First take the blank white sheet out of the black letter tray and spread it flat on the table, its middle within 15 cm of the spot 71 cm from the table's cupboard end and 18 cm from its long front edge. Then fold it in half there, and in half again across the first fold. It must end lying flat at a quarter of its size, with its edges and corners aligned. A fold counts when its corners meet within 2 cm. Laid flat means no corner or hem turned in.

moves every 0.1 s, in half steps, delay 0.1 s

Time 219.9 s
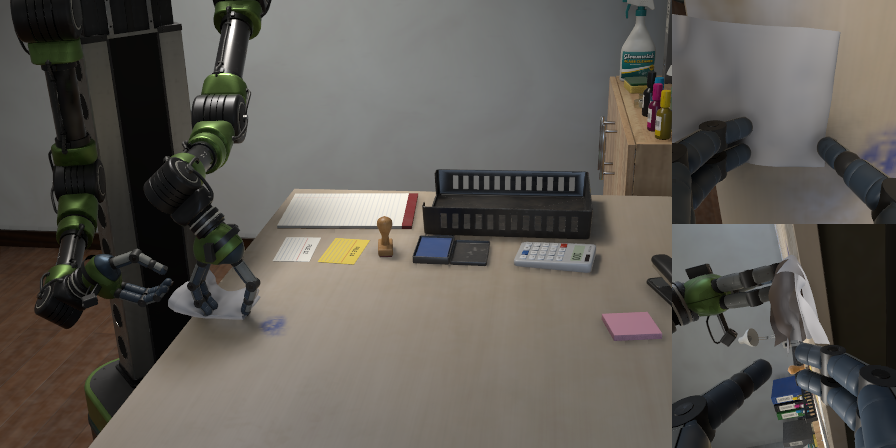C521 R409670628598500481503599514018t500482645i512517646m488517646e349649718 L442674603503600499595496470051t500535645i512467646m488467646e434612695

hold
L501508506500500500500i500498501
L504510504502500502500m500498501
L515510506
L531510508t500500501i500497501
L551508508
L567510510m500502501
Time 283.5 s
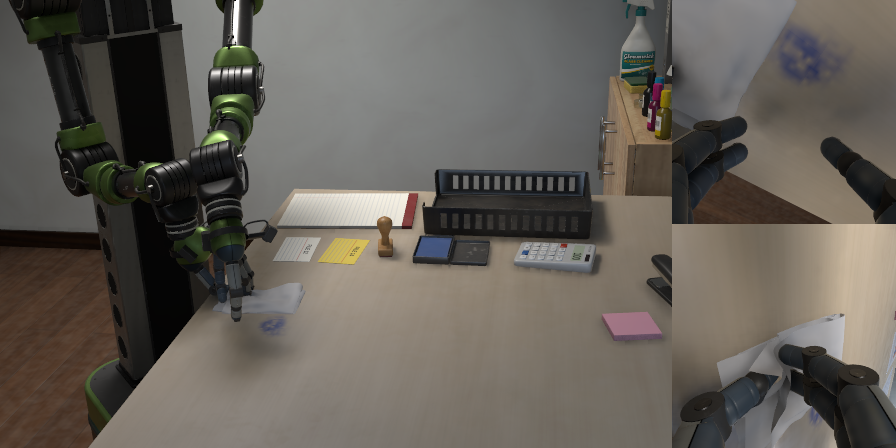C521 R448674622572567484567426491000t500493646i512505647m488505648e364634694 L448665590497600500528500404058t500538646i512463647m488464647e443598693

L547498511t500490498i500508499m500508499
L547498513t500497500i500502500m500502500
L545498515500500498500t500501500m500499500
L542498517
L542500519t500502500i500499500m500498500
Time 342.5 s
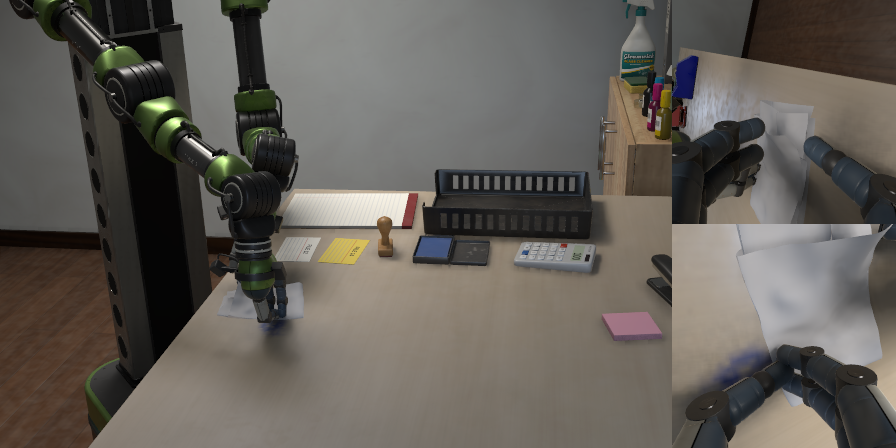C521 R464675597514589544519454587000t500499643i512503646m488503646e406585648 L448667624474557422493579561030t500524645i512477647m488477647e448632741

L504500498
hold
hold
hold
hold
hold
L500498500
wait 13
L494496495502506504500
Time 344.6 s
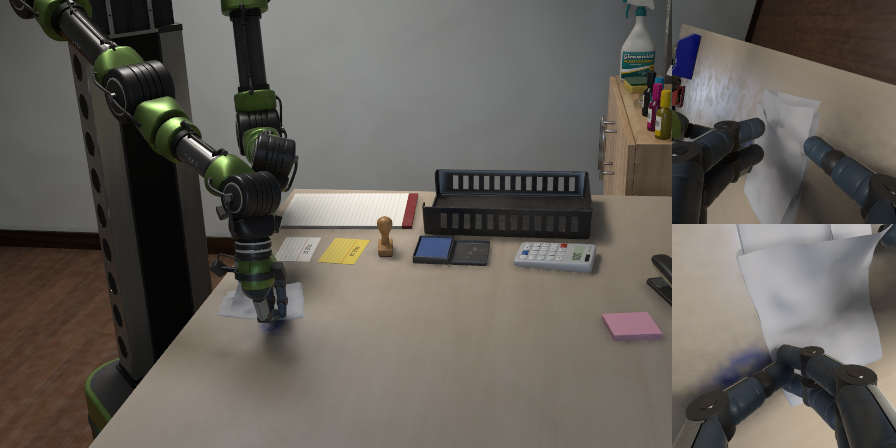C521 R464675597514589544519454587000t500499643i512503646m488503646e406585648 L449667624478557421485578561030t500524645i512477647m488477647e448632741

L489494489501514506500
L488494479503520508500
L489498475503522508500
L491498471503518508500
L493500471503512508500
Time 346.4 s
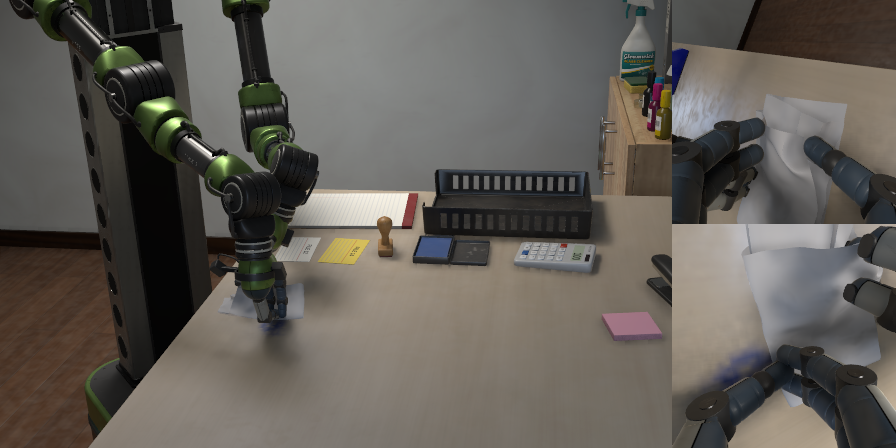C521 R464675597514589544519454587000t500499643i512503646m488503646e406585648 L450670616463559428484572568030t500524646i512477647m488477647e453626728

hold
hold
hold
hold
hold
hold
Lt500500499
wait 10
Lt500500501
hold
hold
hold
hold
hold
hold
L499496506498502498500
L496494514
L493490523494500495500t500500499
L491488529493498493500
L490490533493498491500
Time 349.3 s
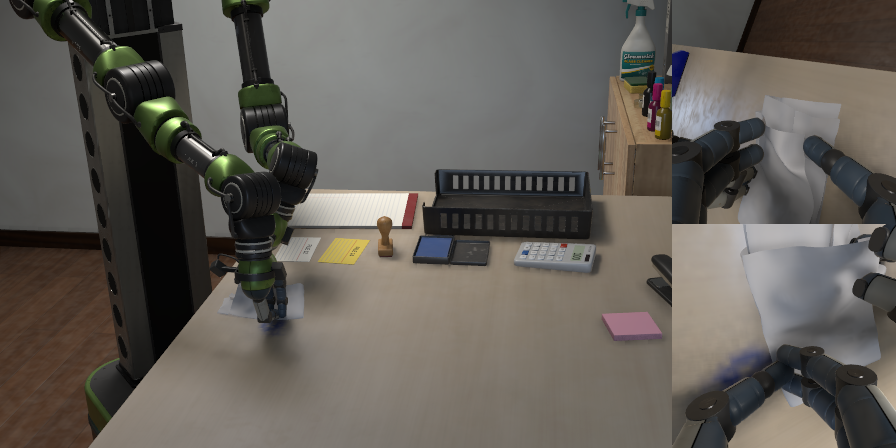C521 R464675597514589544519454586000t500499643i512503646m488503646e406585648 L450669617463559428485573567030t500524646i512477647m488477647e453627730

L492490533493498489500
L494490532493500489500
L495490526493502489500
L498492518495502491500
hold
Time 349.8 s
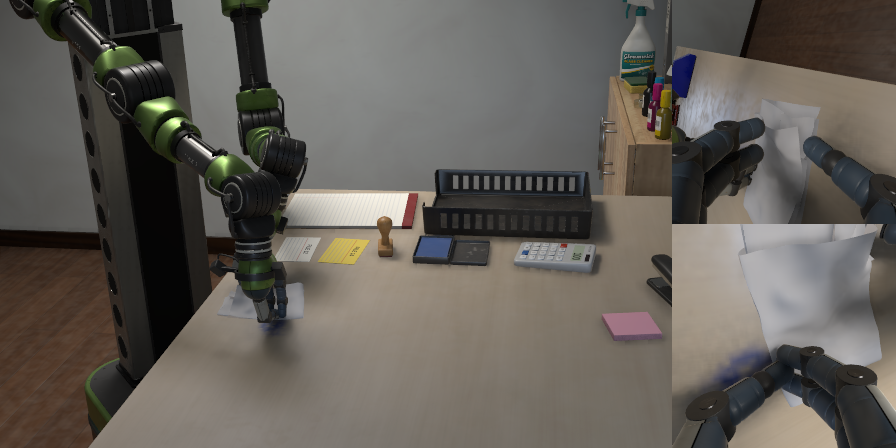C521 R464675597514589544519454587000t500499643i512503646m488503646e406585648 L448667624468557425490577563030t500524645i512477647m488477647e450631739

hold
hold
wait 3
L498502500
hold
hold
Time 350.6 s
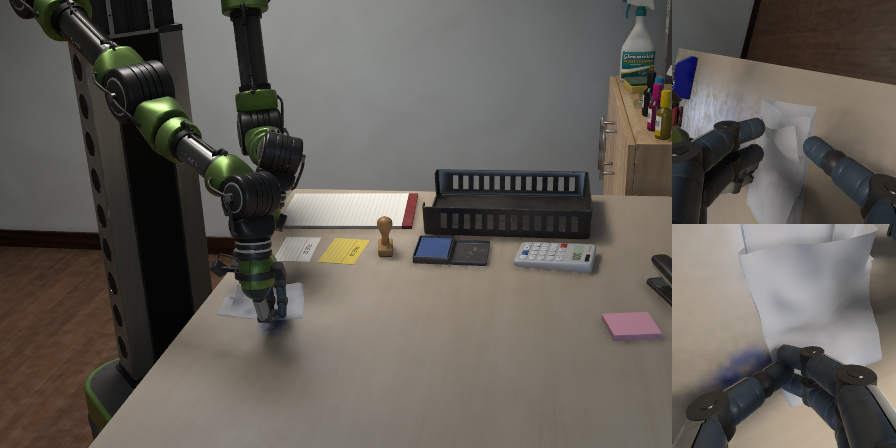C521 R464675597514589544519454587000t500499643i512503646m488503646e406585648 L448666625469557424492578562030t500524645i512477647m488477647e449632740

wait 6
R497498506
R495488506
R490474503 L500498502
R482460502502496500500
R470454501502492498500
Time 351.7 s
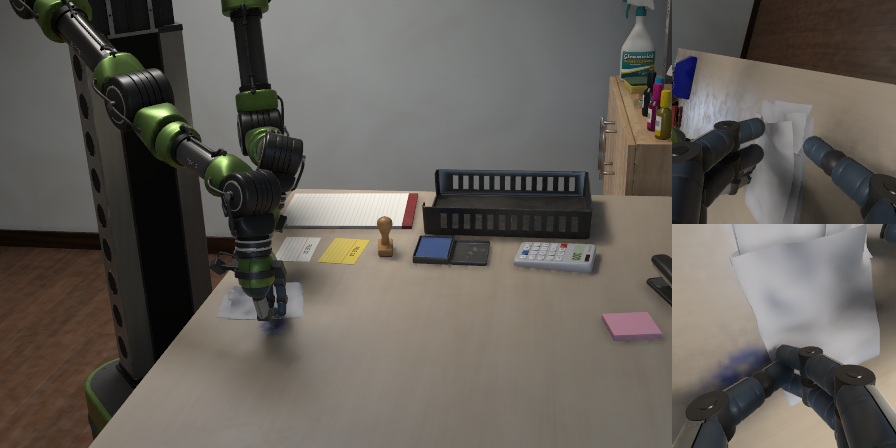C521 R463673597514589544520454586000t500499643i512502646m488502646e404590650 L448667625469557424492578562030t500524645i512477647m488477647e449632740

R458454499502490498500
R448466500502488498500
R439476503502488500500
R443490508502488500500t500499501i500499499m500499499
R451498511502490500500t500496501i500501500m500501500
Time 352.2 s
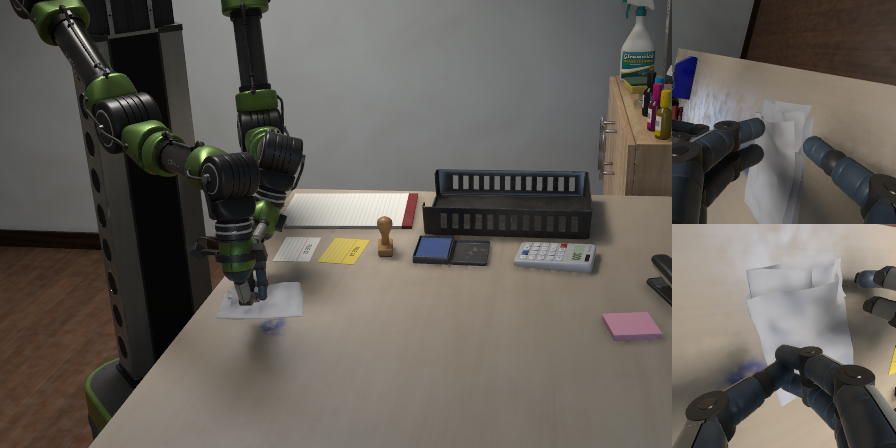C521 R454665596511588546513453587000t500499643i512502646m488502646e396602654 L448666625469557424492578562030t500524645i512477647m488477647e449632740

R469500509i500501500
R483500506500496500500
Rt500499500i500499499m500499499
hold
hold
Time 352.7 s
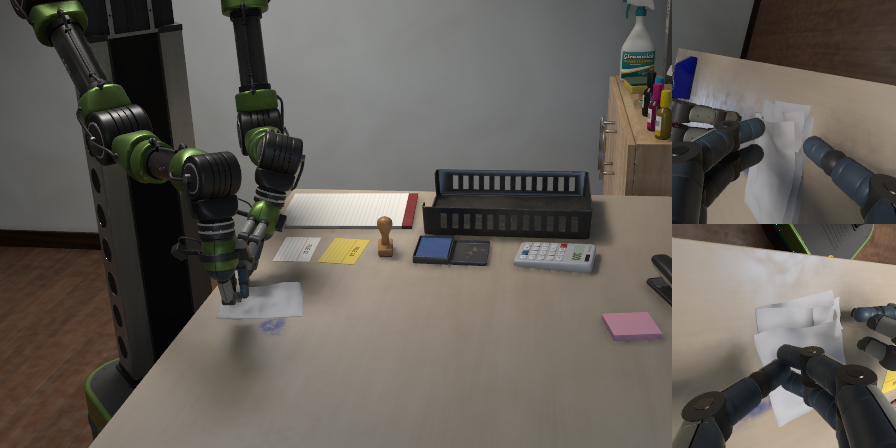C521 R448665598509588547509452588000t500496643i512503646m488504646e392607656 L448666625469557424492578562030t500524645i512477647m488477647e449632740

Rm500499500
R496496502502506498500t500498501i500502500m500501500 L501496506
R490494503504518496500t500490502i500509501m500509501 L506492515500502500500
R481494504507528493500t500481502i500516501m500516501 L512488521500504500500
R477494505509532491500t500481502i500518501m500519501 L515486526500504500500
R477492507511534489500t500488500i500513500m500513500 L515486524500504500500
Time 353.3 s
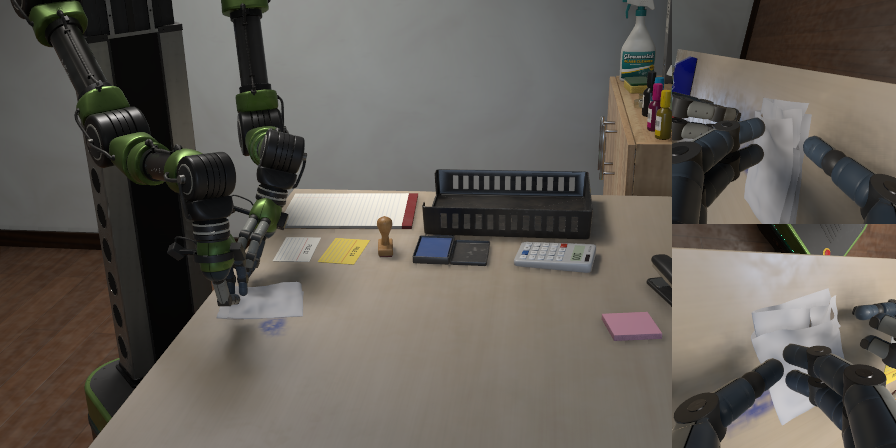C521 R447665598514587548515450586007t500487645i512511647m488511647e390608656 L449666627468557425493578562030t500524645i512477647m488477647e449632742

R477494507511534489500 L513488524500504500500
R479494508511536489500 L514488522500504500500
R479496508511534489500m500501500 L512490521
R481494510509534489500m500499500 L510490519500502500500
R481496510509534489500m500499500 L508490515500502500500
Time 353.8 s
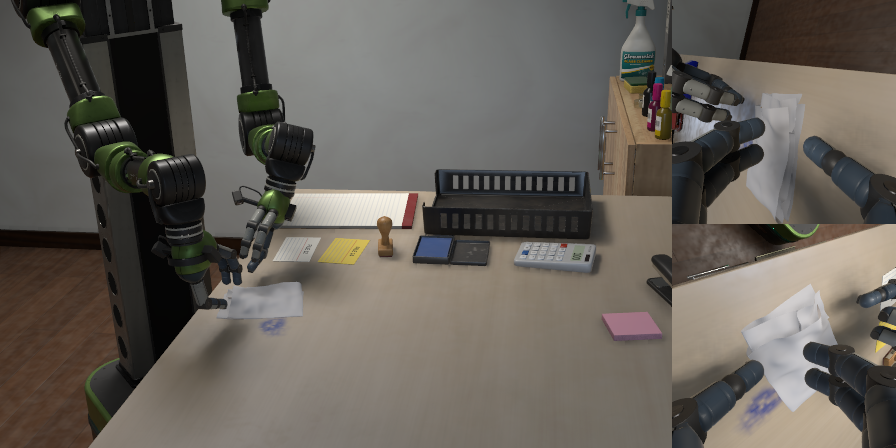C521 R443664599534581548532442575031t500475645i512523647m488524647e383614658 L452663631466557426495578563030t500524645i512477647m488477647e450633744

R481496512509534489500i500499500 L507492513
R481498510511536489500 L505494509500502500500
R485500512511534489500 L503496506
R485500512511534489500
R486500515511534489500
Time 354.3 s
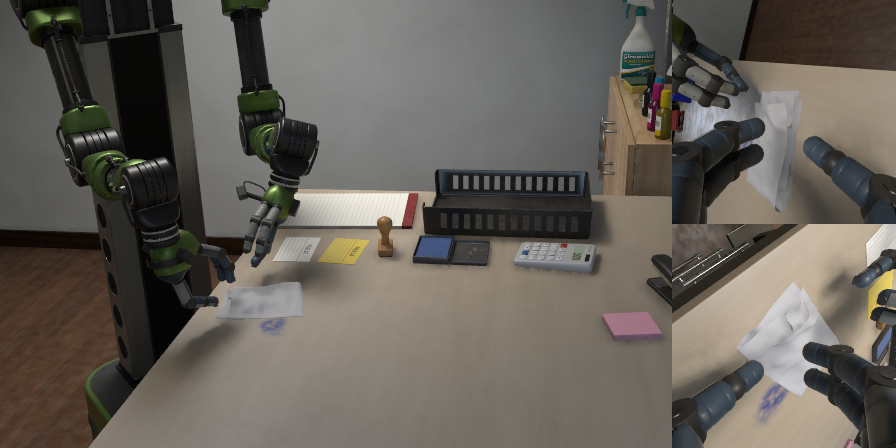C521 R439663601552574543545434561031t500475645i512523647m488523647e376619663 L453662634465558426495578563030t500524645i512477647m488477647e450633745

R486502517511534491500
R488502517509534491500
R490504517509534489500
R490506519511534489500
R492506519511534489500
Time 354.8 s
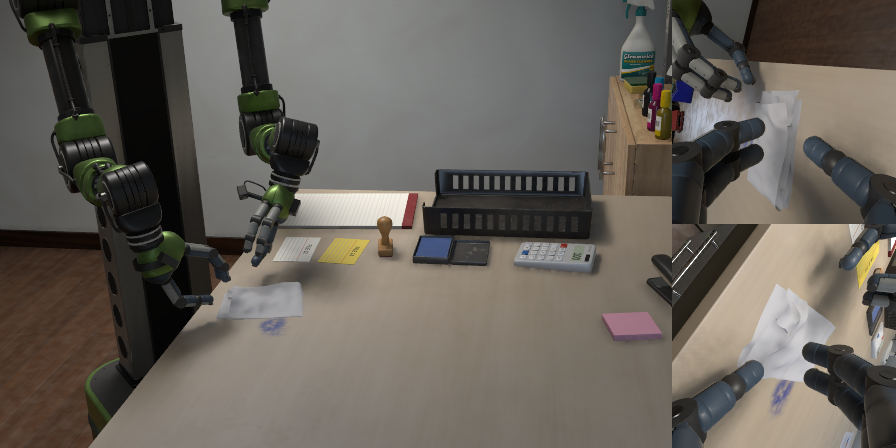C521 R437664603567567533553427543030t500475645i512523647m488523647e370625669 L454662634465558426495578563030t500524645i512477647m488477647e450633745

R492506519511534489500
R492506519509536489500
R492506519509536489500
R494508519509534489500
R496506518509528491500
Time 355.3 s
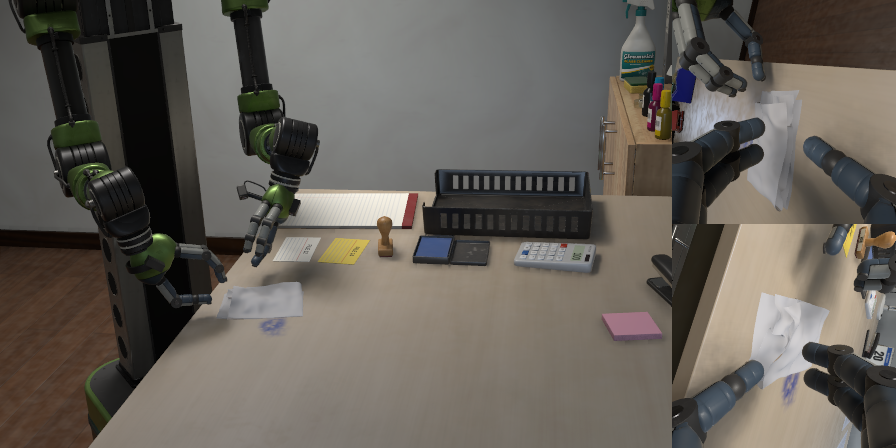C521 R435665607579559518555420522030t500475645i512523647m488523647e365630678 L454662634465558426495578563030t500524645i512477647m488477647e450633745

hold
hold
hold
hold
hold
hold
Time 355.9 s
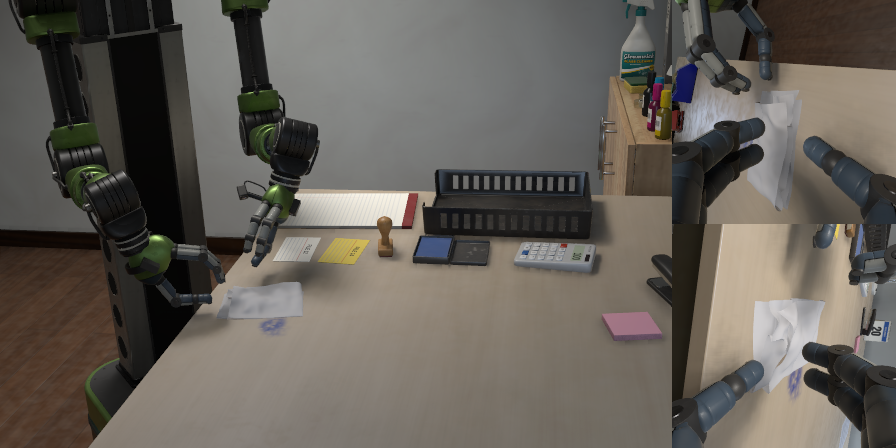C521 R435666608583555511554417512030t500475645i512523647m488523647e363632683 L454662634465558426495578563030t500524645i512477647m488477647e450633745

L500496502
hold
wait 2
R500490502510508497500t500496501i500505500m500505500 L501500512
R502480502523516496500t500487501i500513500m500513500 L502502520
R506474503531522495500t500480500i500521500m500521500 L501504526
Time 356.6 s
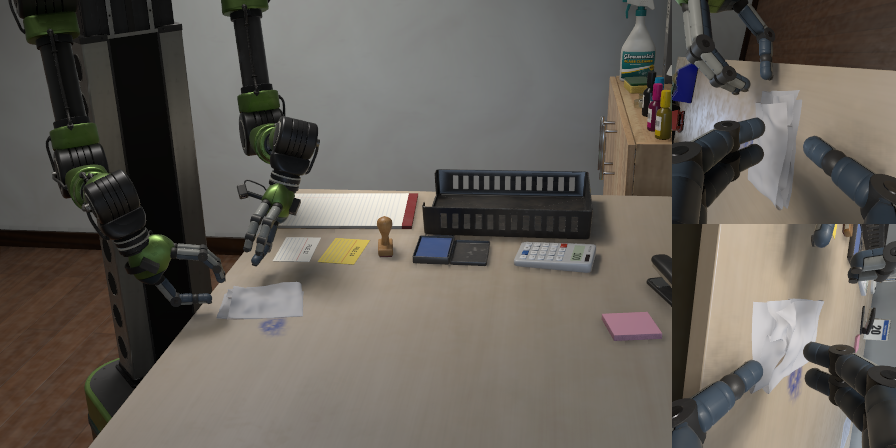C521 R435665609583555511554416508035t500473646i512525647m488525647e363632683 L454662635465558426495578563030t500524645i512477647m488477647e450633746

R508472501535524496500t500475500i500525500m500525500 L501504526
R512474501535524496500t500474500i500527500m500527500 L501504526
R516478502537522496500t500476499i500525499m500523499 L501504526
R520480502537522496500t500484499m500516499 L501504526
R522482502536522498500 L501504524
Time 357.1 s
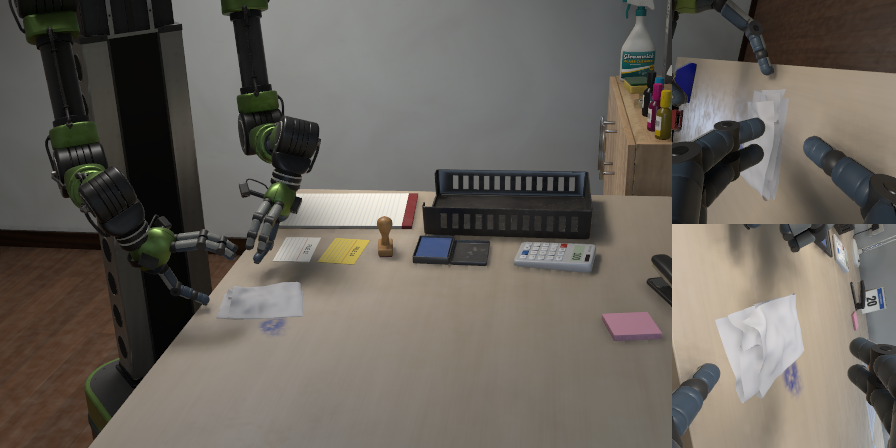C521 R438660608586550509550417478108t500437646i512562647m488561647e364630679 L454663640465558426495578563030t500524645i512477647m488477647e449635750

R524482503534522500500m500504500 L502502518
R526484503534520500500
R528490503534520502500
R528496503536520502500
R530498501536520504500
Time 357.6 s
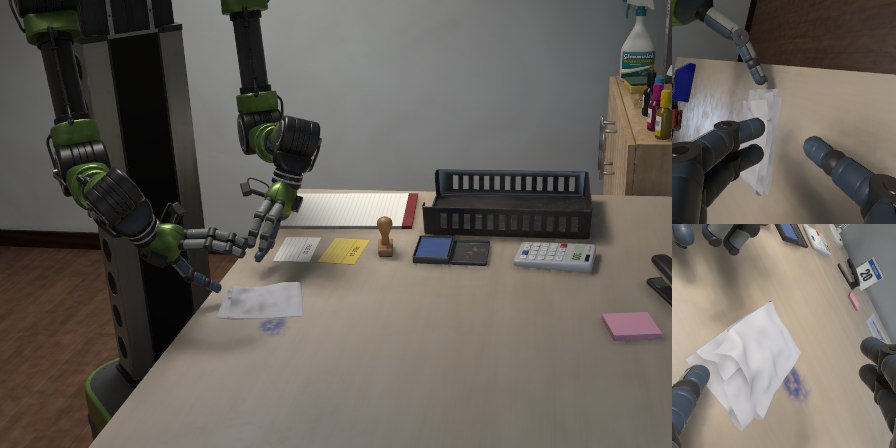C521 R443657609588548507545426449119t500432645i512567646m488567647e366628674 L454663643465557426495578563030t500524645i512477647m488477647e448635753

R530498503536520506500
R530498503533522508500
R530500503533522510500
R528506503533522510500
R528510503533522512500
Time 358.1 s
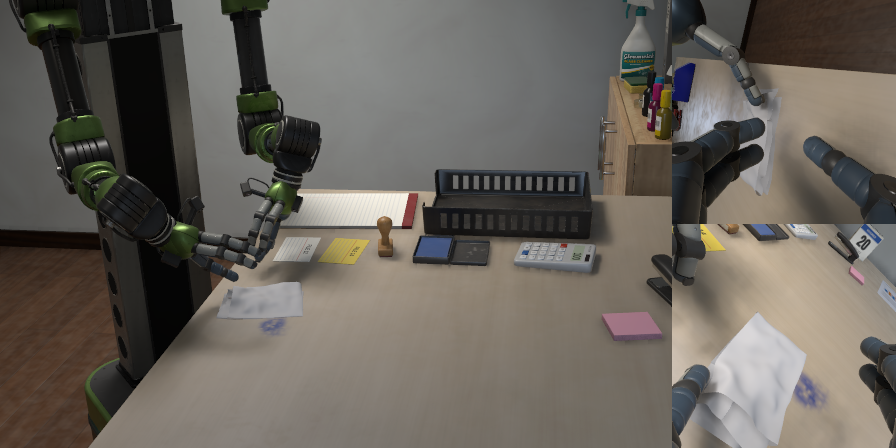C521 R450658609586551506538445425119t500432645i512567646m488567647e370625670 L454663642465558426495578563030t500524645i512477647m488477647e448635753

R528516503533524514500
R526516503532524516500
R524516503532524518500
R522516502530524519500
R520516502530526519500
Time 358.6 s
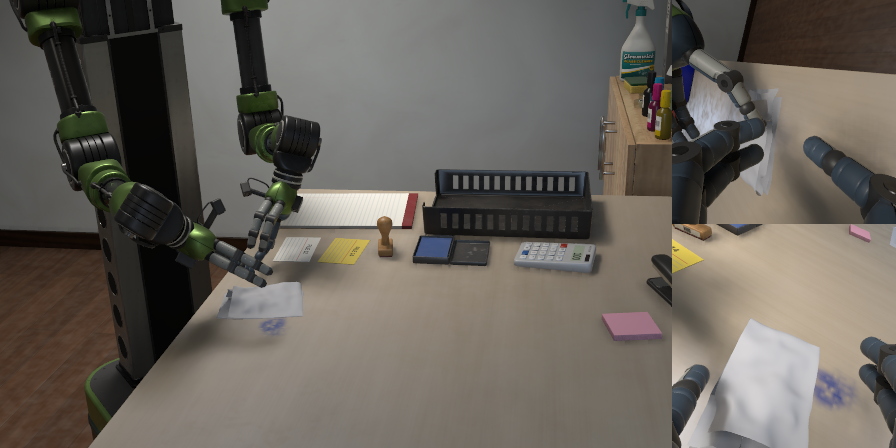C521 R455661609580559505528469409119t500432645i512567646m488567647e373623667 L454663642465558426495578563030t500524645i512477647m488477647e448635753

R518514502528526521500
R512514503528528521500
R510512503524524521500
R506514503517518514500
R502512502
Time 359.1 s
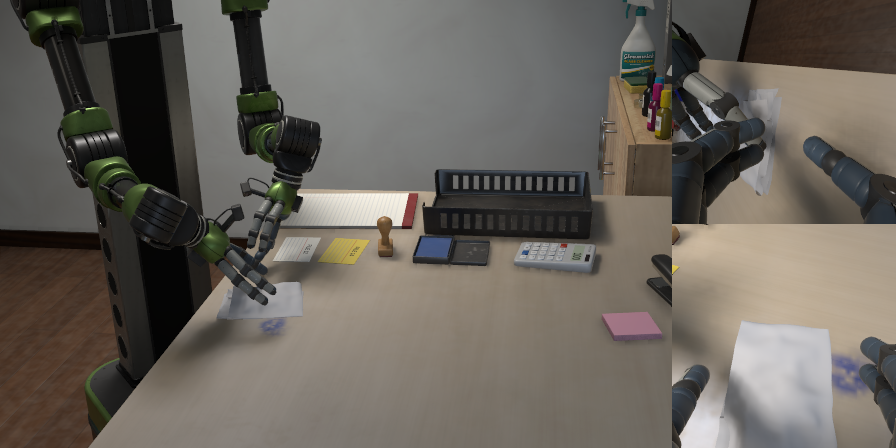C521 R458665609571570503513492401119t500432645i512567646m488567647e377620665 L454663642465558426495578563030t500524645i512477647m488477647e448635753

R500508502
R498504502
hold
hold
hold
R500508502500500496500t500502501i500498501m500499501
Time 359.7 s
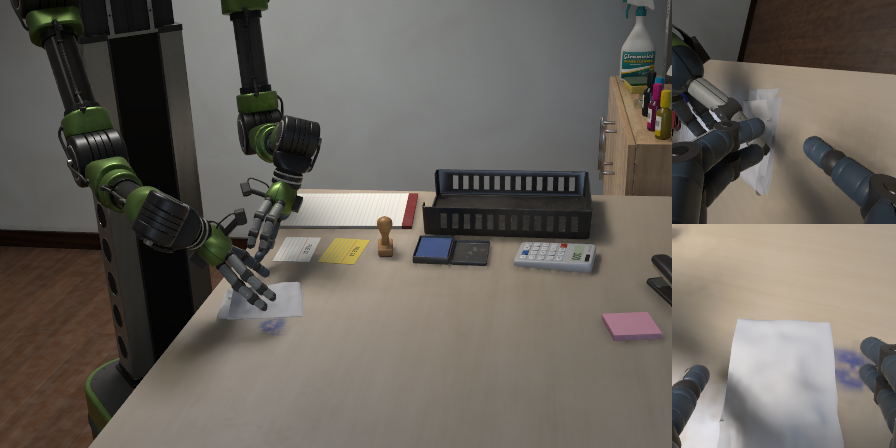C521 R458667609570571503510494401119t500432645i512567646m488567647e377620664 L454663642465558426495578563030t500524645i512477647m488477647e448635753

R500516502501500494500t500507502i500494501m500495501
R498520502501500490500t500502500i500498500m500499500
R498520502501500490500t500506501i500496501m500496501
R498518504501500492500t500499499i500501499m500500499
R498514504501500494500t500502500i500497500m500498500
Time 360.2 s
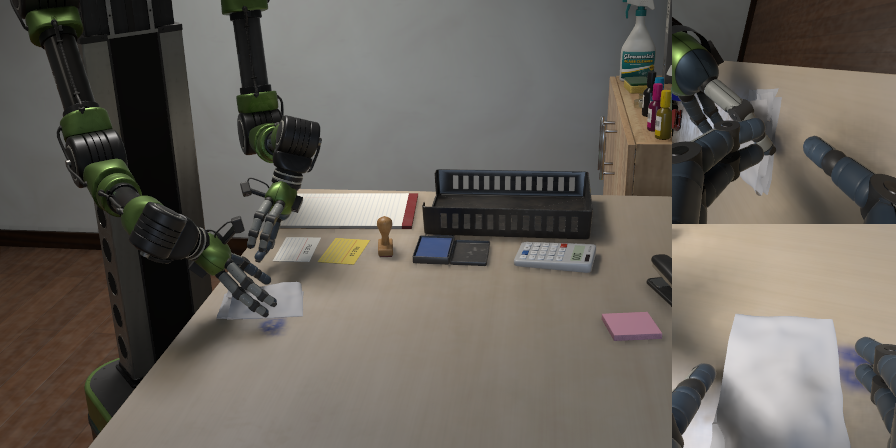C521 R458670609574568504510495401109t500437647i512563647m488564648e376620664 L454663642465558426495578563030t500524645i512477647m488477647e448635753

R498510502t500498499i500502499m500501499
R498506502500500496500
Ri500502500
hold
R500498502
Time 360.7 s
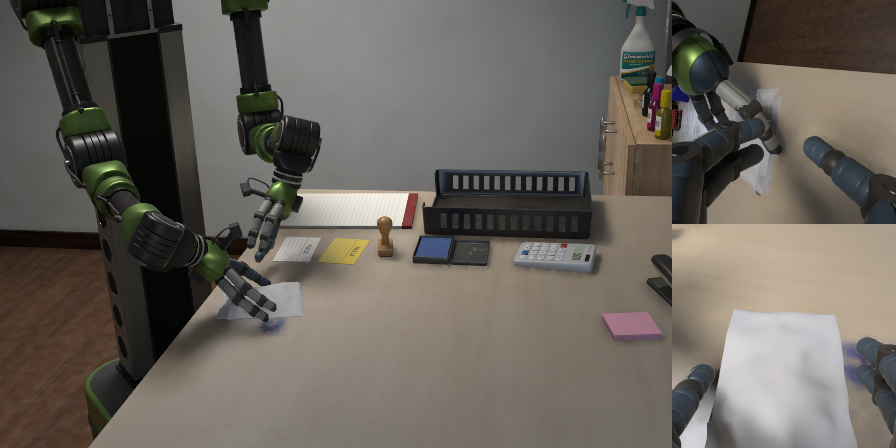C521 R458672609576565504510495401112t500436646i512564647m488564647e376620664 L454663642465558426495578563030t500524645i512477647m488477647e448635753

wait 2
R496498504506506501500t500505500i500495500m500495500
R494498503512510501500
R494498503510510501500t500505500m500495500
Rt500501500i500499500m500499500
R498498502502502500500t500506501i500495501m500495501
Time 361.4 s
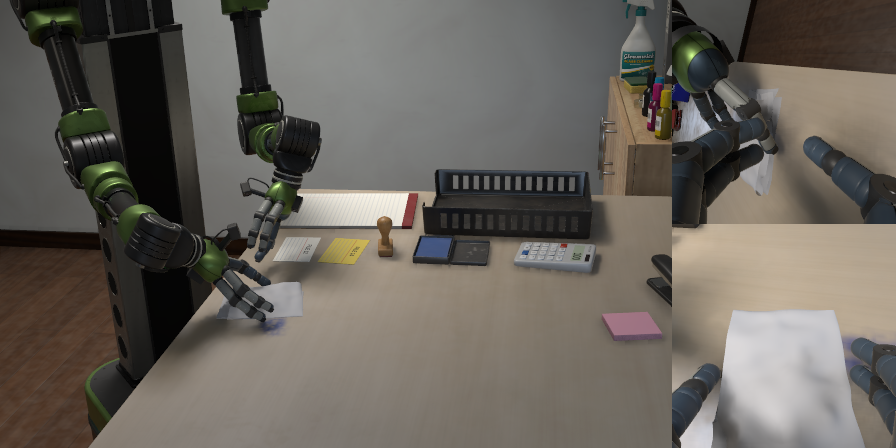C521 R457672610575566504505500400102t500441646i512559647m488559647e375621664 L454663642465558426495578563030t500524645i512477647m488477647e448635753

Rt500502500i500499500m500498500
R500500502498498500500t500507501i500495501m500495501
R502500502496498500500t500501500i500500499m500499500
R502502502494496499500t500504500i500496500m500497500
R504502502492494499500t500505500i500496500m500496500
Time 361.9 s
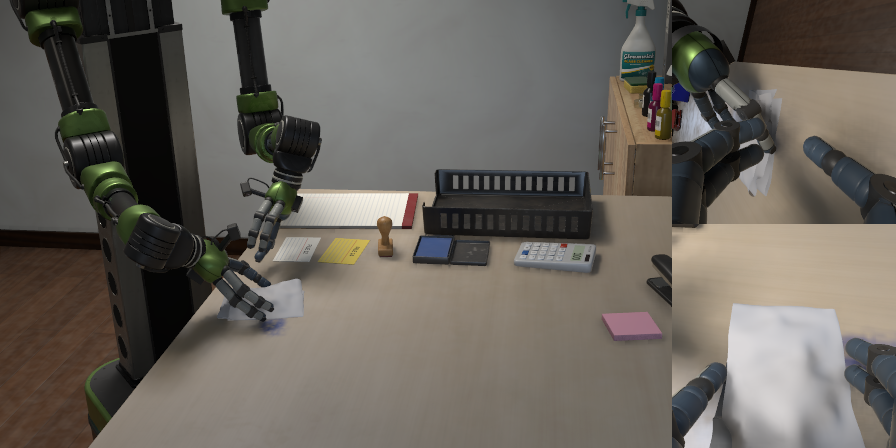C521 R458672610575566504506499400093t500446646i512556647m488556647e375621665 L454663642465558426495578563030t500524645i512477647m488477647e448635753

R504502502492492499500t500503500i500497500
R504502502492494499500t500502500i500498500
R502502502494496499500
R500500502496496500500
hold
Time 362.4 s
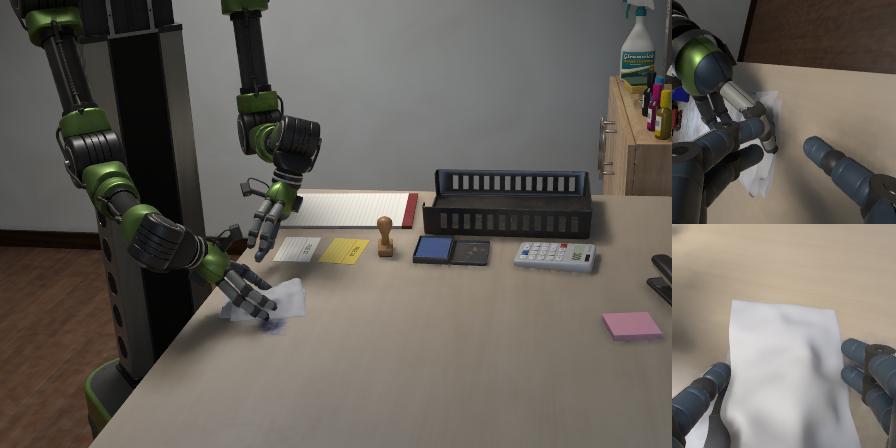C521 R458673610576565504510494401086t500449646i512552647m488553647e376621665 L454663642465558426495578563030t500524645i512477647m488477647e448635753

Rt500499500
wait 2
Rt500498500i500501500m500501500
Rt500493500i500506500m500506500
Rt500488500i500511500m500511500
Rt500488499i500511499m500511499
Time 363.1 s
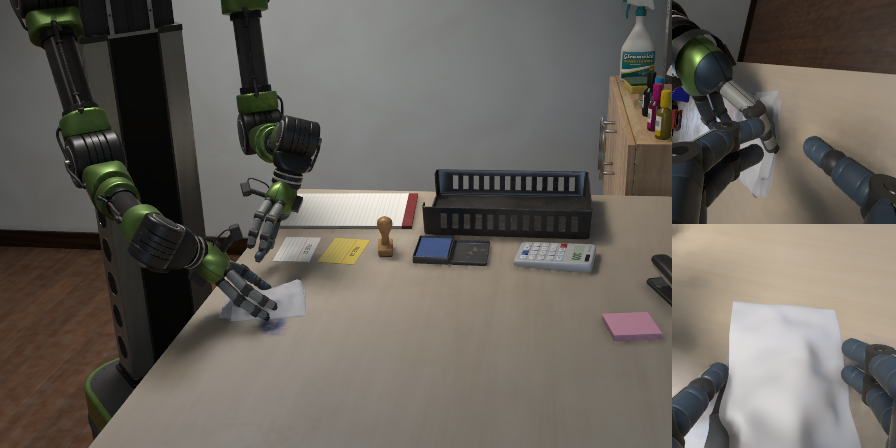C521 R458673610576565504511493401091t500446646i512554647m488554647e376620664 L454663642465558426495578563030t500524645i512477647m488477647e448635753

hold
hold
hold
Ri500501500
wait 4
R500476502t500509500i500490500m500491500
R500456502498500498500t500512500i500487500m500487500
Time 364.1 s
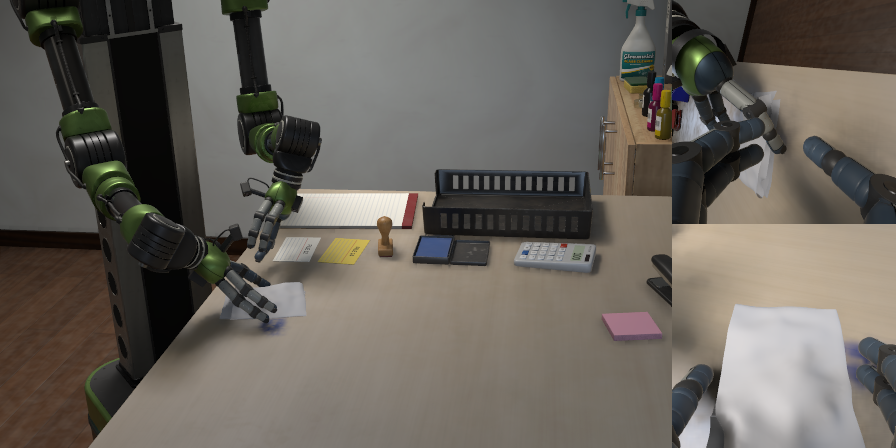C521 R458673610576565504511494401114t500434645i512565646m488565646e376620664 L454663642465558426495578563030t500524645i512477647m488477647e448635753

R498442502491492493500t500512500i500487500m500487500
R494444499483484486500t500512500i500487500m500487500
R488452499476478481500t500512500i500487500m500487500
R484464498474478477500t500512500i500487500m500488500
R480472498474476477500t500512500i500488500m500488500
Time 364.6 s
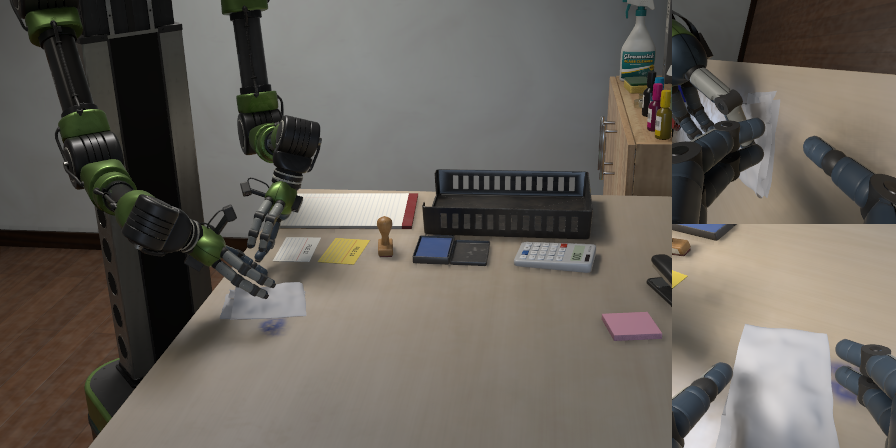C521 R458663609579561504517485403076t500452645i512546646m488546646e375622665 L454663643465557426495578563030t500524645i512477647m488477647e448635753

R478476498474476479500t500512500i500488500m500488500
R474480495474476479500t500512500i500488500m500488500
R470486495472478481500t500502500i500499500m500499500
R469492492472478483500t500506498i500495499m500495499 L498500500
R467494492471476487500t500501500i500499500m500499500 L498502496500498498500
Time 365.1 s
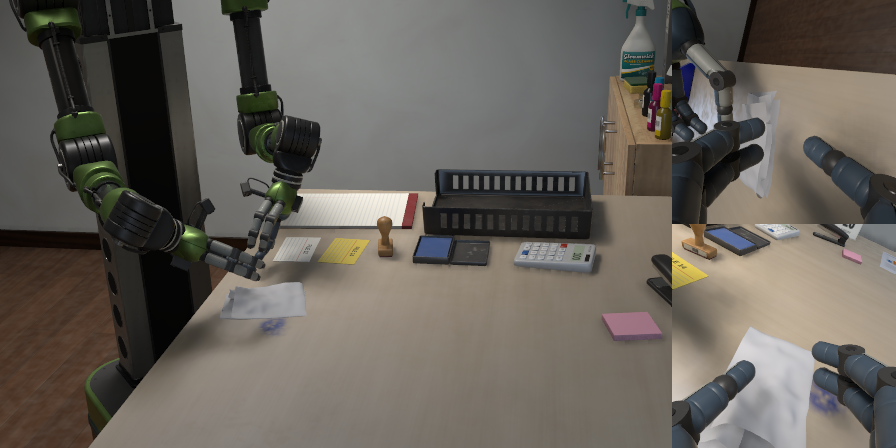C521 R453658608587548509529463412045t500469646i512530646m488530647e371623666 L454663642465558426495578563030t500524645i512477647m488477647e448635753

R469494492471476491500t500506499i500495500m500495500 L497504492
R469496492471478493500t500502501i500498501m500498501 L498504486500496496500
R469500492468478494500t500503500i500498500m500498500 L496506481500496496500
R467502492468476496500t500508499i500494499m500493499 L495508477501494494500
R469504492470476499500t500500501i500499500m500499500 L495510473503494494500
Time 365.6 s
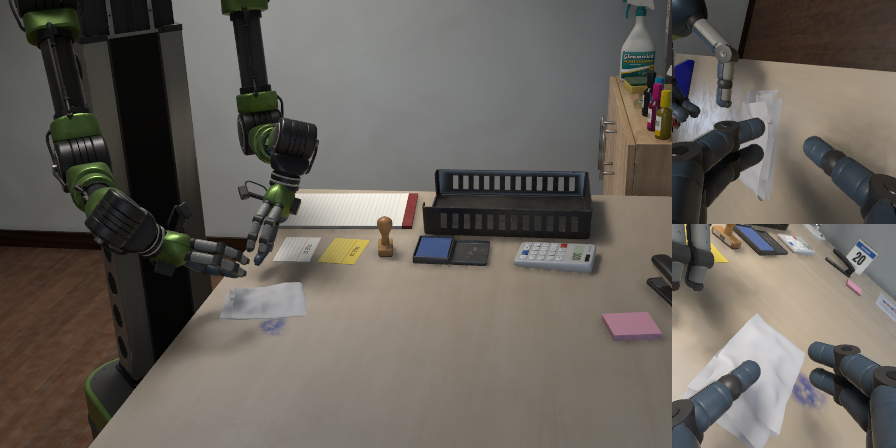C521 R446658606589543514539442428037t500473645i512527647m488527647e369623666 L454664640467558426496578563030t500524645i512477647m488477647e448635752

R468502494470474499500 L493510469503494492500
R470502495470474499500t500496501 L496510467503492492500
R472502495470474501500 L494512467501492492500
R476508497470474501500 L494512467501492492500
R482516498470472503500 L494510467503492492500
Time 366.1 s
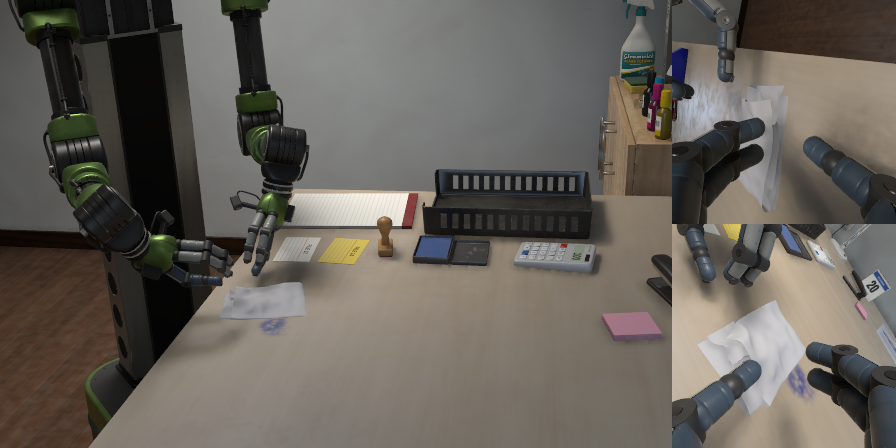C521 R439658605587546521550428452036t500473646i512525646m488526647e368623665 L453667633474561425496577564030t500524645i512477647m488477647e448634747

R488522499470472501500 L493510469503492494500
R492524499472472501500 L495508471503494494500
R496524502480480502500 L495508477501494494500
R498522502488490501500 L496506481
R500518502 L498504486500496496500
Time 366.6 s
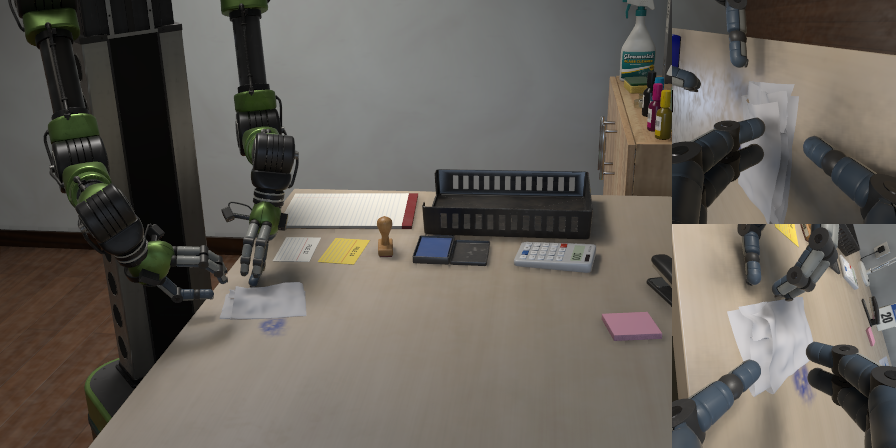C521 R437663604582551527557421478036t500473646i512526646m488526647e368623665 L452670626481564425497576565030t500524645i512477647m488477647e448632741

R500512502 L499504492
hold
hold
hold
hold
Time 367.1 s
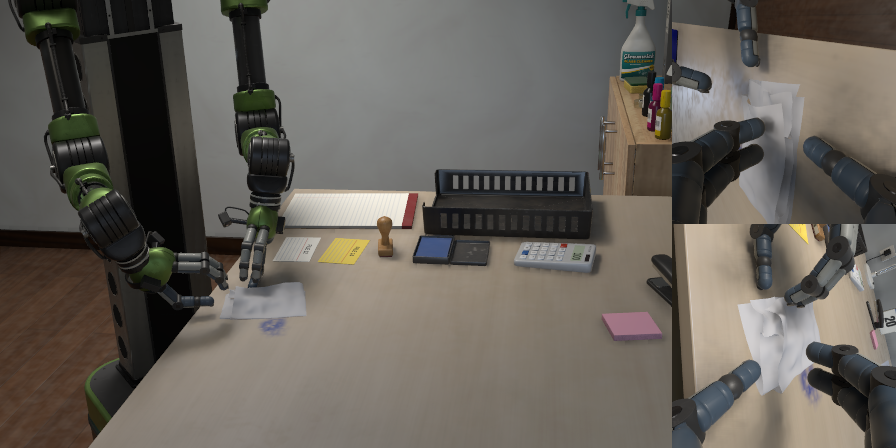C521 R436666604581551527557420480036t500473646i512526646m488526647e368623665 L452670624483564425497575566030t500524645i512477647m488477647e448632739

L491498495
L481498488
L478498483
L484498482
L490500485
L493500487
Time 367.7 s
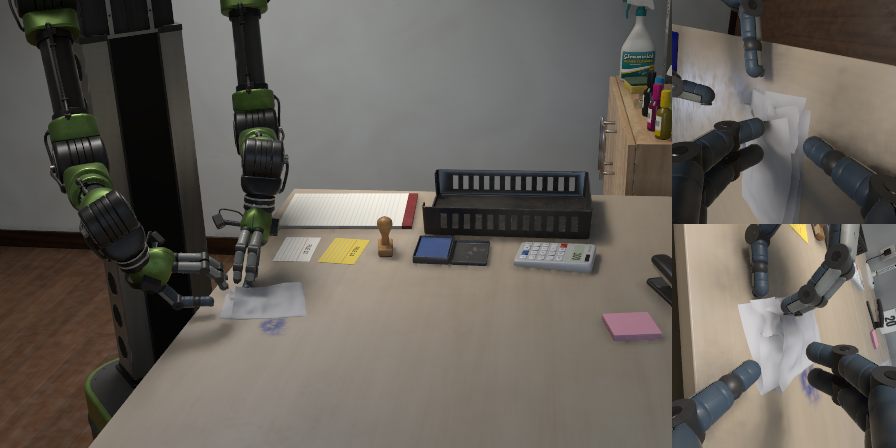C521 R436666604581552527557420480036t500473646i512526646m488526647e368623666 L449670621483564425497575566030t500524645i512477647m488477647e447631737

L497498492
L499496494
L500494496498500500500
L500492498496500502500
L500488498494498501500
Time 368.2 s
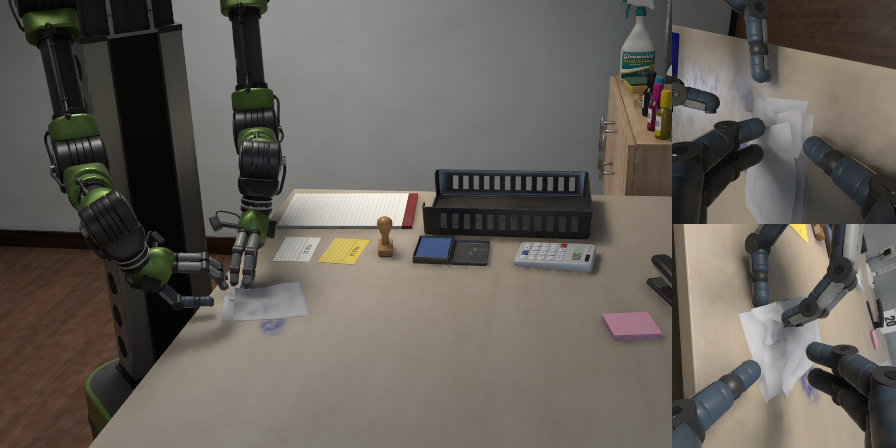C521 R437666604581552527557420480036t500473646i512526646m488526647e368623666 L448670619483564425497576565030t500524645i512477647m488477647e447630735

L502486498490498503500
L502484498488496503500
L502482498488496503500
L500480496488496503500
L500478496486496502500
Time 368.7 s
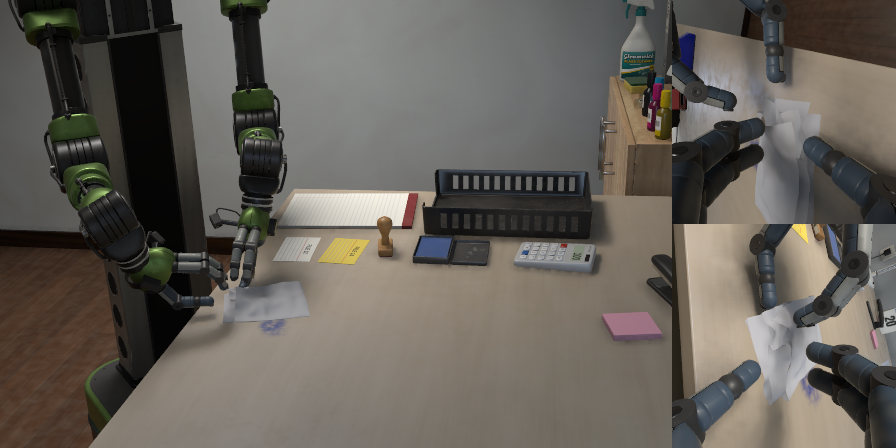C521 R436666604581551527557420480036t500473646i512526646m488526647e368623666 L448668618484559421495580560030t500524645i512477647m488477647e447631737

L501478494483494504500
L501480494481492504500
L501480492484492502500
L499484494488494501500
L498486496492496501500
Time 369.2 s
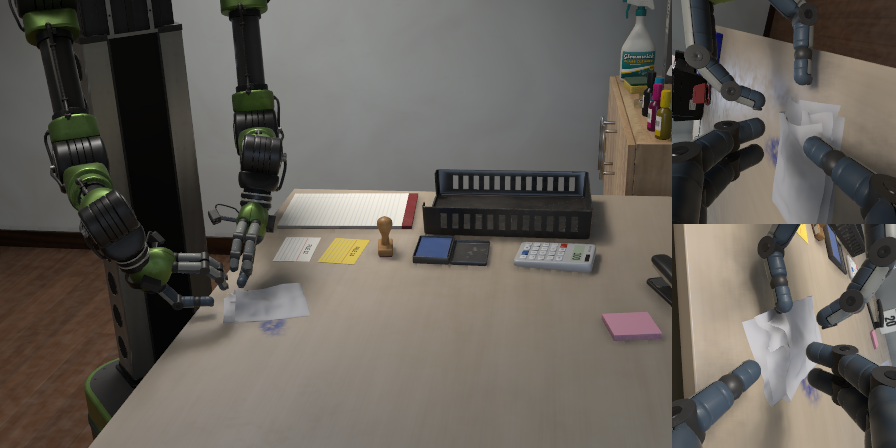C521 R437666604581552527557420480036t500473646i512526646m488526647e368623666 L448663616487549414490586550030t500524645i512477647m488477647e447632740

L500490498494496501500
hold
hold
hold
L514494502504500498500
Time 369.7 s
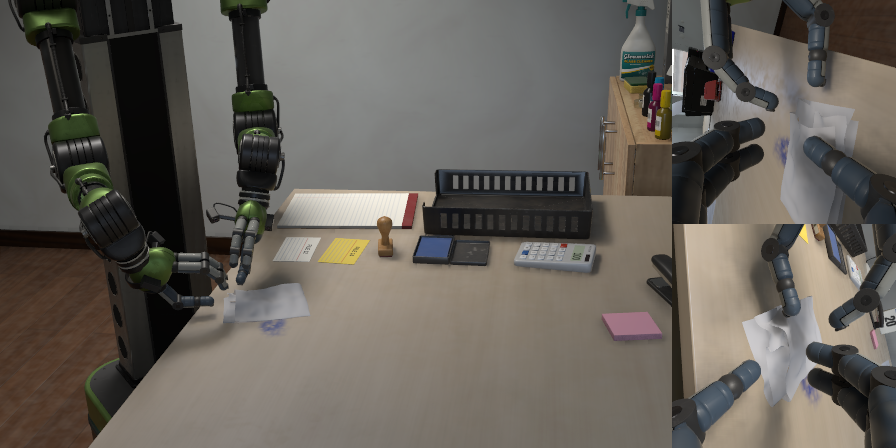C521 R437666604581552527557420480036t500473646i512526646m488526647e368623666 L448661615488545412489588547030t500524645i512477647m488477647e446632741

L532490502506500499500
L552490500510500499500
L568492500512500499500
R503500506 L589496498516500498500
R505500509 L603496495518500498500
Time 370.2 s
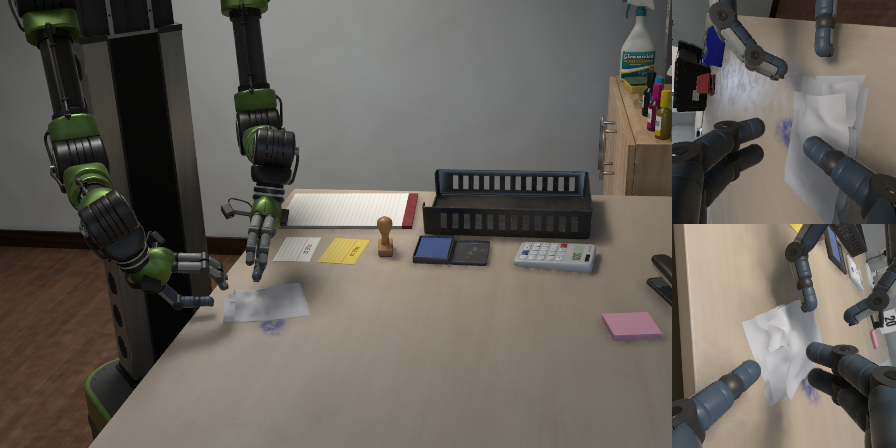C521 R437666604581552527557420480036t500473646i512526646m488526647e368623666 L458660615489551415489585552030t500524645i512477647m488477647e449631738

R508502515 L609502496519500496500
R510502517 L603506497516500498500
R512504519 L585512499514500498500
R510504517 L563518499512500497500
R510504515 L536526498510500497500
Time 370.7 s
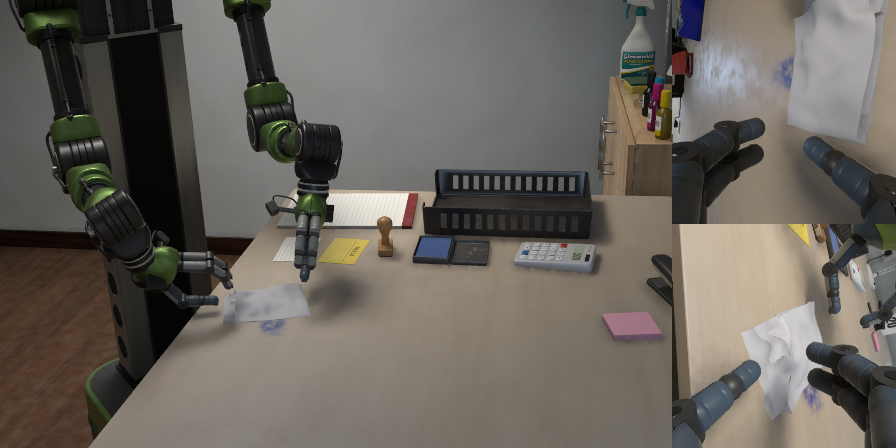C521 R438667607581552527557420480036t500473646i512526646m488526647e368624667 L479662614489561421491578562030t500524645i512477647m488477647e457626729

R509504513 L516532498
R509504511 L502532500
R509504509 L496526500
R509504509 L492518501
R507504507 L490512501
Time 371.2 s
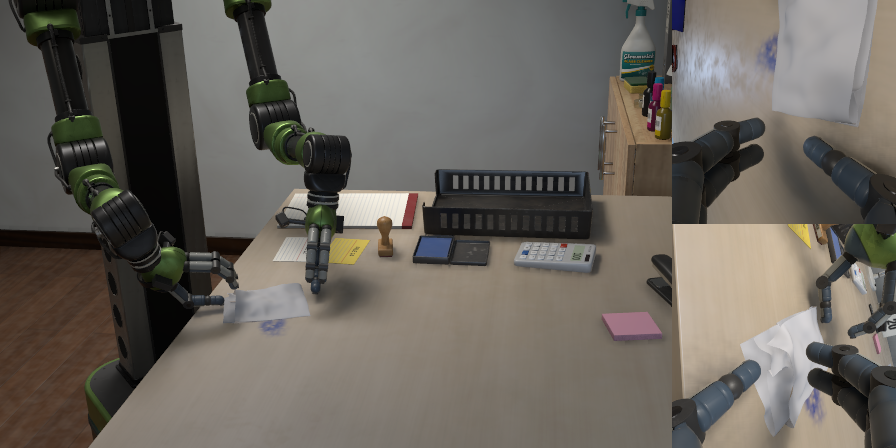C521 R441668609581552527557420480036t500473646i512526646m488526647e369625669 L482668613490564424491576565030t500524645i512477647m488477647e459624726

R506502505 L490508501
hold
L498500502
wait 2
R502500502 L498498502
R506500503 L496498502
R510500503 L494498501
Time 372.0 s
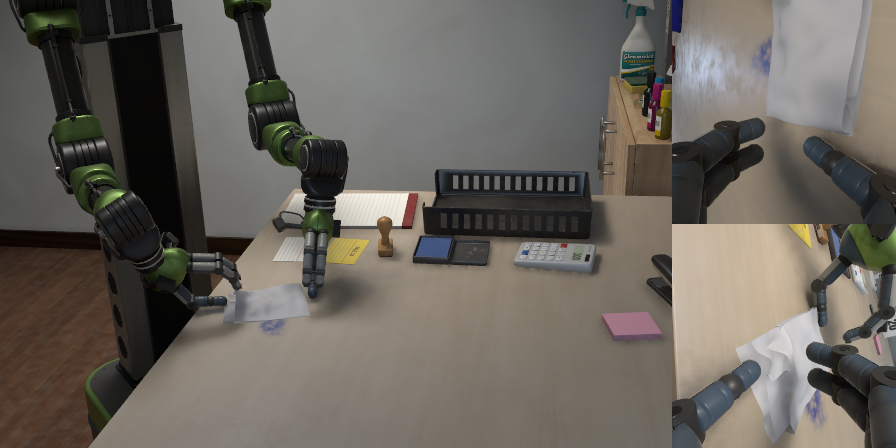C521 R442669609581552527557420480036t500473646i512526646m488526647e369625669 L480670613490564424491576565030t500524645i512477647m488477647e458625726

R510500503 L494498501
R512500503
R512498503
R514498504
R514498504
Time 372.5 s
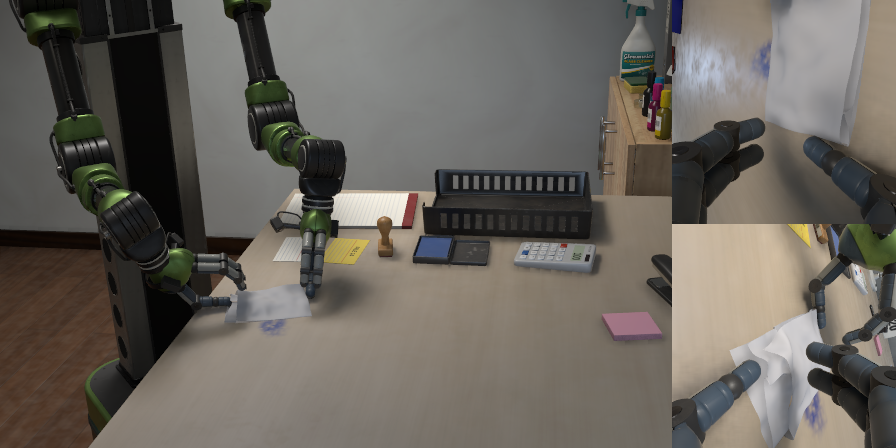C521 R444669610581552527557420480036t500473646i512526646m488526647e370625669 L479670613490564424491576565030t500524645i512477647m488477647e458625726

R512498503
R510498503
R508498503
hold
hold
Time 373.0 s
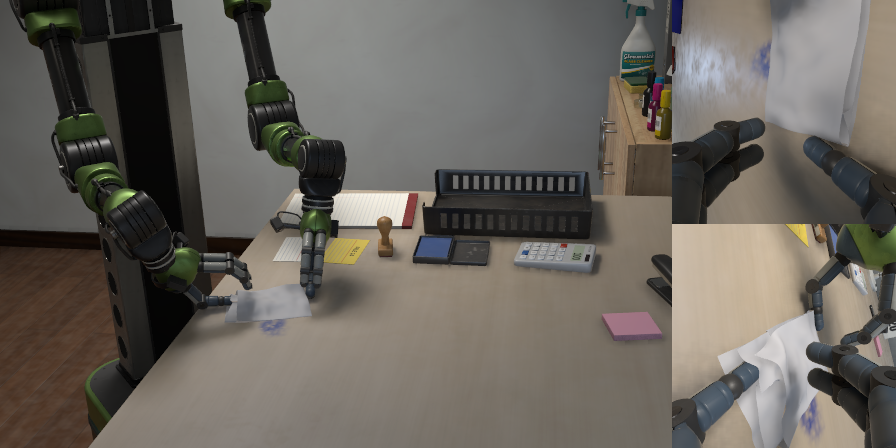C521 R446669610581552527557420480036t500473646i512526646m488526647e371624668 L479670613490564424491576565030t500524645i512477647m488477647e458625726

hold
R504496502
R506496503
R510494501
R510494501
R512494501
